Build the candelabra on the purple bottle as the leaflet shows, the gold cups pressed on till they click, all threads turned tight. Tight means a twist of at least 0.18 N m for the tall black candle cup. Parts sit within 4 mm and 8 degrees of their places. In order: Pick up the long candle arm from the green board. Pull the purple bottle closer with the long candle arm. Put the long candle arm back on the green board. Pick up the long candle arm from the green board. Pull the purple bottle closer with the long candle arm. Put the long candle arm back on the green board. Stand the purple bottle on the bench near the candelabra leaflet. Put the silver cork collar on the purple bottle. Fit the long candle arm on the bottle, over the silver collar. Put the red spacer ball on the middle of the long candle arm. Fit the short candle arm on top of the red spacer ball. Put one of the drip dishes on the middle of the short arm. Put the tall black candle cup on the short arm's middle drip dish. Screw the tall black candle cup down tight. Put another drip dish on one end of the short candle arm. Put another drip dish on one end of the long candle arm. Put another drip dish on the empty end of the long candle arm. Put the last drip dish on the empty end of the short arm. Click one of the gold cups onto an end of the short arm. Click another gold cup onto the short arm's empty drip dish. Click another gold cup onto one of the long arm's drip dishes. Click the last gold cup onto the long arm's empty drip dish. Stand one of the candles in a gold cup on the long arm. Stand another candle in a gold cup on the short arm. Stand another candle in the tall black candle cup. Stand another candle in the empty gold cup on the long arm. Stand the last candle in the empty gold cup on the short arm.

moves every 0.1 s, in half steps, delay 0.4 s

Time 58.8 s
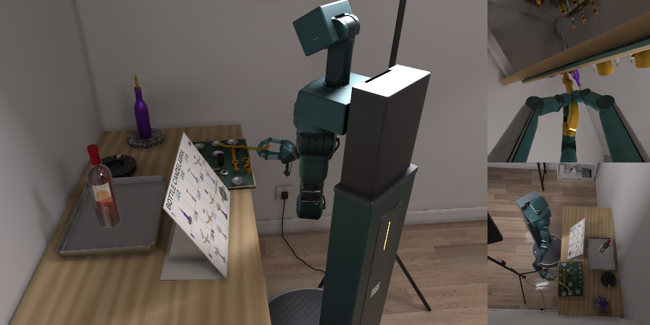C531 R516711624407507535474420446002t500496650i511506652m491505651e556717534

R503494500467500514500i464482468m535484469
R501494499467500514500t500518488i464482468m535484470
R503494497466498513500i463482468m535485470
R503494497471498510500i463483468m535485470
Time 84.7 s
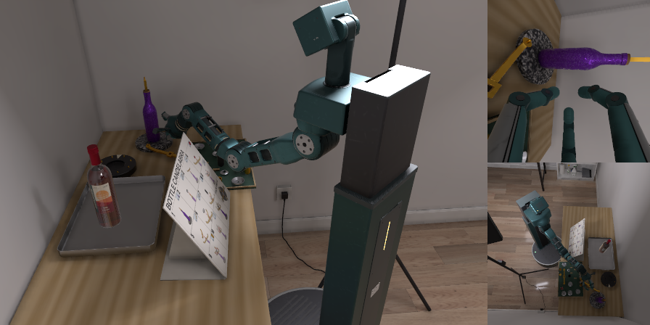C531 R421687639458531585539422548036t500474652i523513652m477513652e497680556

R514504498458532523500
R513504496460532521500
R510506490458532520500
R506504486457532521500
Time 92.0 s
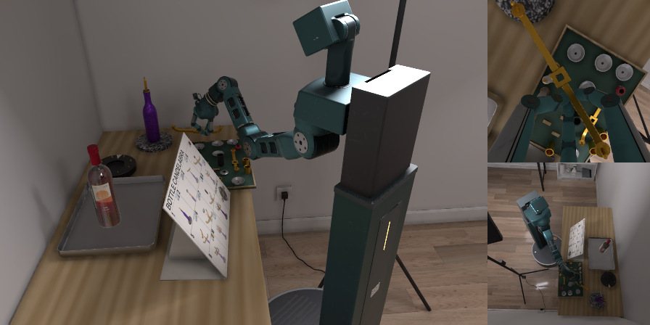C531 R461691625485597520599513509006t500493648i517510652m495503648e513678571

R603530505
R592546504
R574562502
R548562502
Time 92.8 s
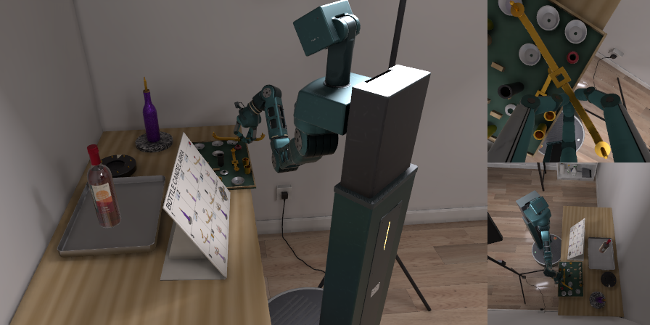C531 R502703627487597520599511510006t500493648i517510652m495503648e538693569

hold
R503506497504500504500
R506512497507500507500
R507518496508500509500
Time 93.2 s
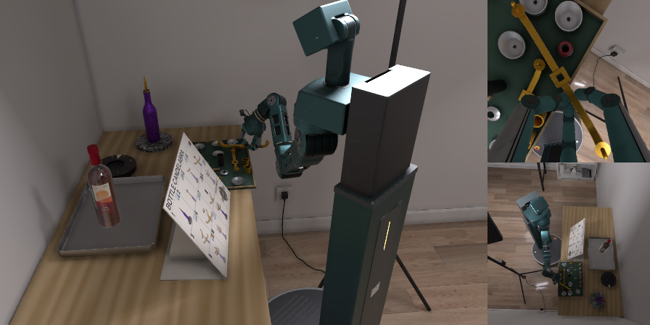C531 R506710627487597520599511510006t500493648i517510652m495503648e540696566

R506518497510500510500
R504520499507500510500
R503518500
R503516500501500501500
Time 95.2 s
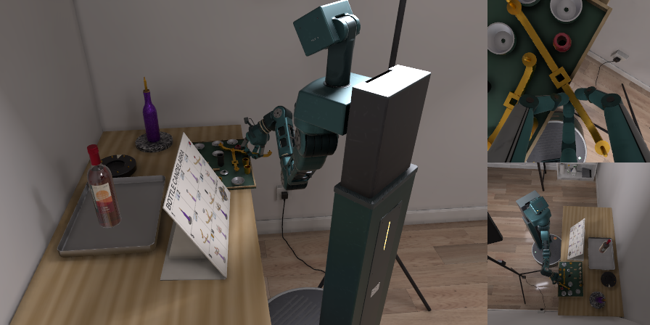C531 R507719627479594527598518511011t500490647i518510652m491505649e544704558

R497500500t500496501i502501500
R500490500t500504499i503502500m498501500
R503476500t500503498i505503500m496502500
R506462500501500501500
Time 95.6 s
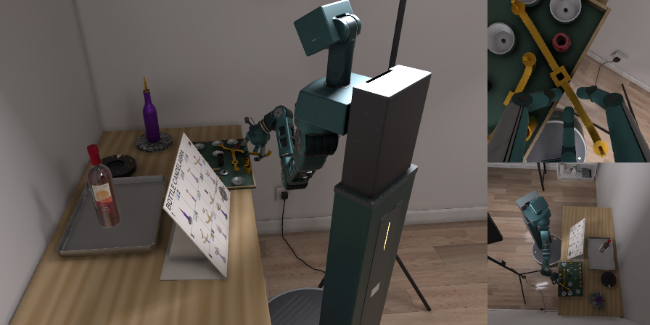C531 R507719627479594527598518511033t500474653i520512653m479512653e544704558

R511442500504498502500t500499499
R520426506510496499500
R532434525530486494500
R540454545551476490500
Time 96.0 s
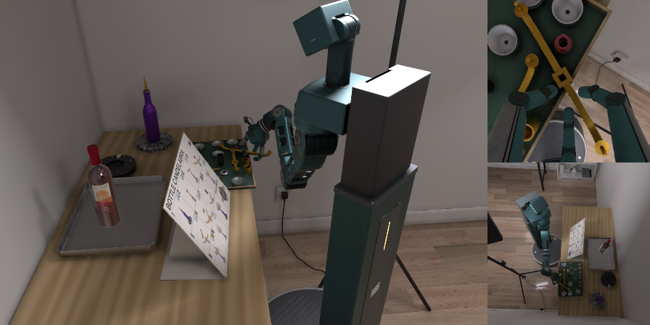C531 R507717627479594527598518511039t500471654i524514653m477513653e544703559

R543476555565468488500
R542486559571464485500
R539488554571466480500
R537484545573466478500
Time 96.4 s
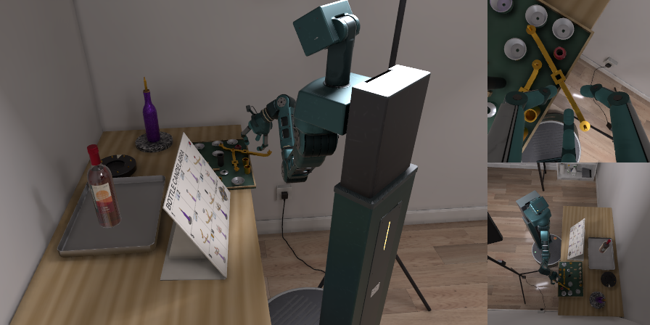C531 R511704629479591535597516517044t500470653i526515653m474515653e545699564

R533478532573466475500
R530476524572466474500
R526476514570468470500
R525478504570468467500
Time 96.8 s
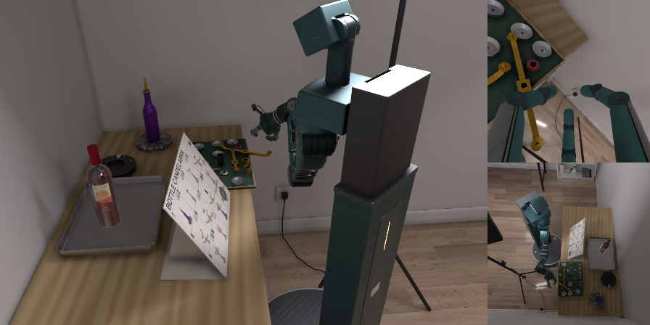C531 R520700642475568569590491542044t500470653i526515653m474515653e551703560

R523480492568468464500
R520484484566470463500
R516488474566470460500
R514494468566470457500
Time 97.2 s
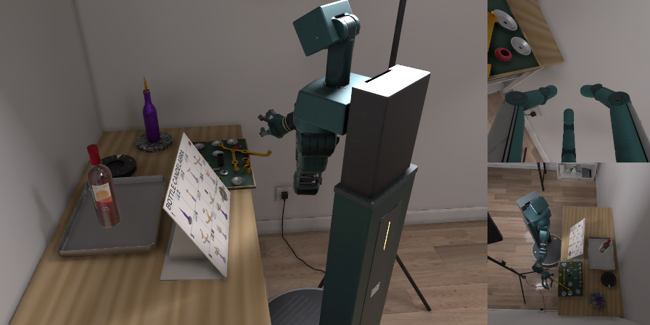C531 R526694648465532588574452547044t500470653i526515653m474515653e555707553

R511502462564470454500
R510510455560470452500
R510520449558470451500
R509528445558470448500
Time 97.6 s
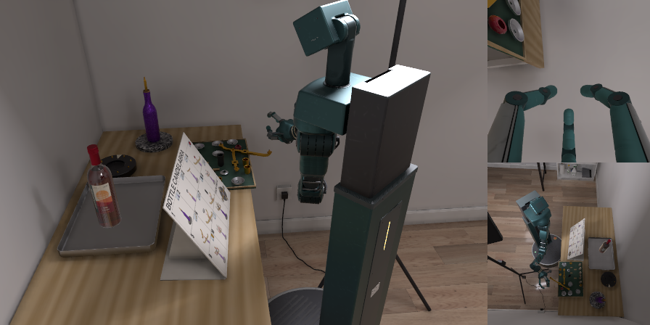C531 R530690645449501586547416529044t500470653i526515653m474515653e558711546

R510538444556470445500
R512544442553472442500
R516552444550472442500
R516558447546474443500
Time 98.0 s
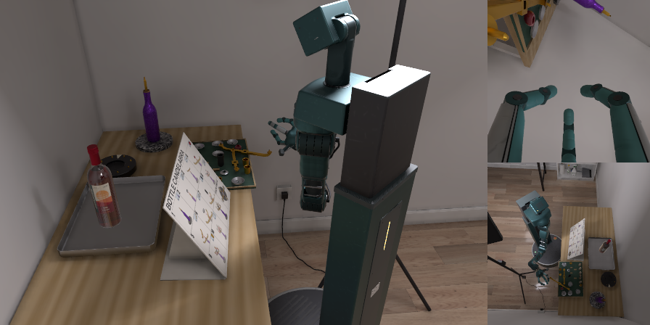C531 R532691635430487570513401494044t500470653i526515653m474515653e560715539

R508562462535478456500
R501562477525486468500
R495550491512492483500
R492534500
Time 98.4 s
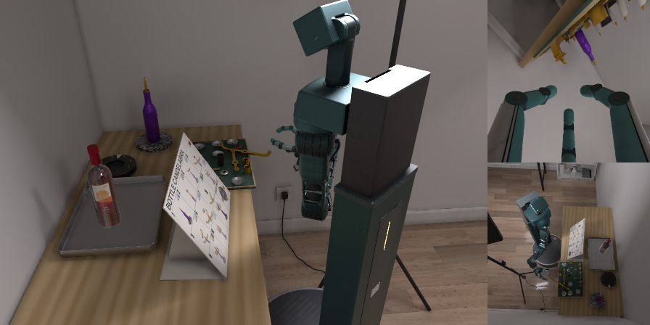C531 R534700623413496549479412456044t500470653i526515653m474515653e560717531

R493518501500500497500
hold
hold
hold
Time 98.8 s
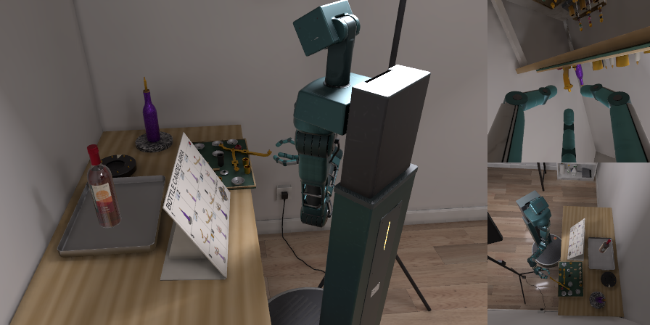C531 R535713617409509540466429438044t500470653i526515653m474515653e559719526

hold
R483500508
R466500516
R455500523500502500500
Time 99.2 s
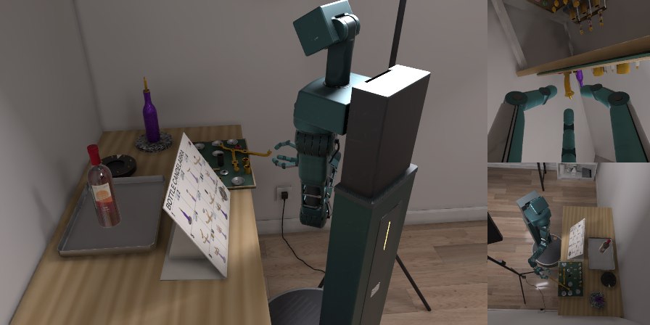C531 R534715617409510540465430438044t500470653i526515653m474515653e558719525

R455500523t500503500i497498500m503498500
R458502520499502501500t500505500i495497500m505497500
R461506517500502503500t500505500m505497500
R466512516503502506500t500505500i495497500m504498500
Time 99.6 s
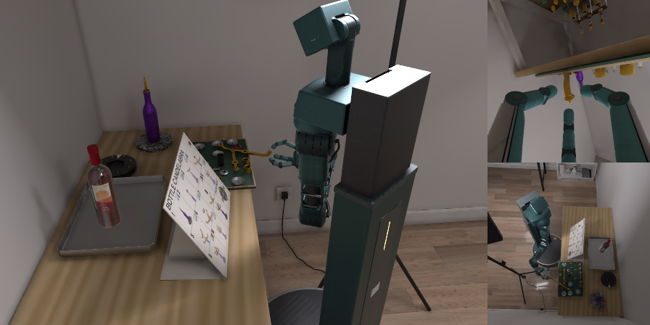C531 R529715619409510540465430438044t500470653i526515653m474515653e558719526

R468516513504502507500t500505498i494496497m506496497
R473514512504500507500t500502500i498499500m502499500
R476512509503500509500t500502499i498499499m502499499
R481510509503500509500t500508497i489494495m511494495
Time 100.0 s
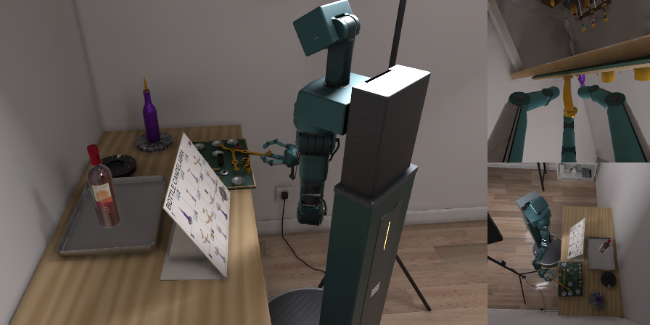C531 R521716624409509541465429438034t500475653i522513653m479512653e556719527

R484508507504502507500t500501501i499500501m501499501
R487504507503500506500t500501500i498499500m502499500
R486504505501500504500t500508497i490494495m509495495
R484502507501500501500t500518492i479488487m521488487
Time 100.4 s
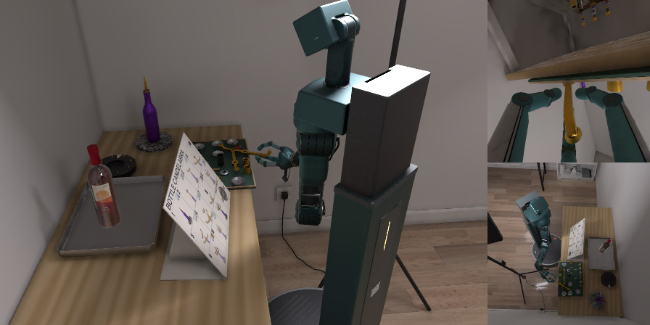C531 R515718626409502541470429437025t500479652i518510652m482510652e554719527

R486500505t500497502i505503503m495503503
R490500504t500494503i509505504m492505504
Rt500494503i510506505m491505504
Ri504503502m496503502
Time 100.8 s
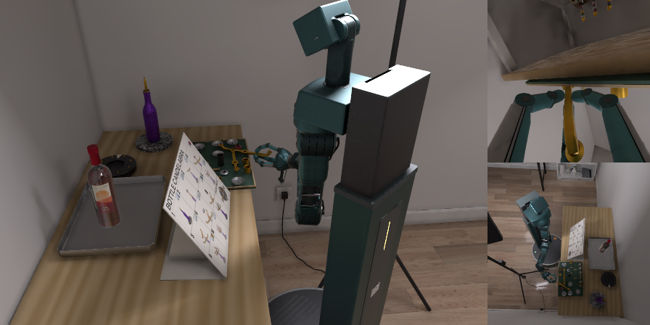C531 R512719627409498541472429435009t500485650i510506649m490506649e553719527

Rt500503500i498499500m502499500
Rt500507499i494497499m505497499
Rm505497499
Rt500505500i495497500m504497500
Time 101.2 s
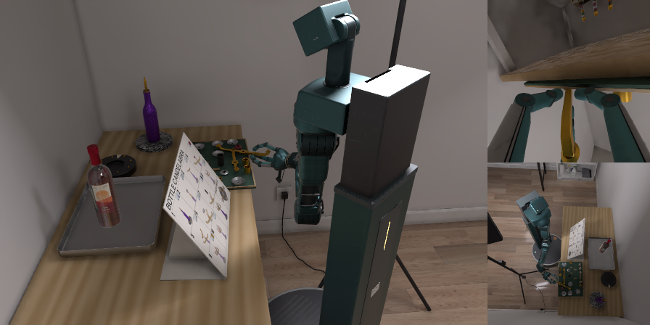C531 R510719628409498541472429435024t500480653i518510653m483510653e553719528

Rt500505500i496498500m504498500
Rt500499500i500500499m504498500
Rt500499499i501500499m502499500
Rt500510496i488493494m509495495
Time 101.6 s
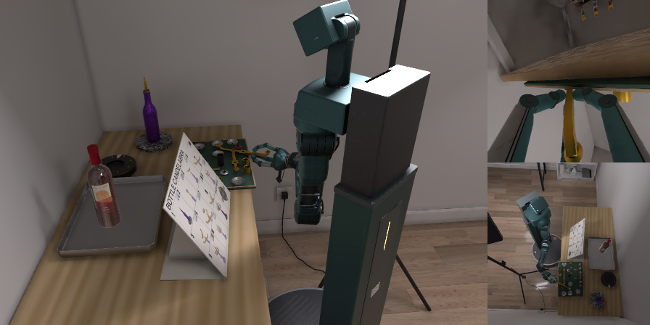C531 R510719628409498541472429435014t500486652i514508652m487508652e553719528

Rt500517492i480489489m517490489
Rt500517492i480488488m518490488
Rm518490488
hold
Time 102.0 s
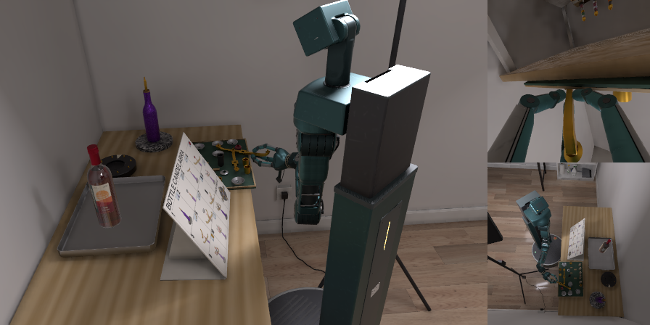C531 R511719628409498541472429435012t500486653i513508652m489506653e553719528

Rt500516491m517490488
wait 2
R501484501
R501466501
R501450501501498501500
R500444503500498503500
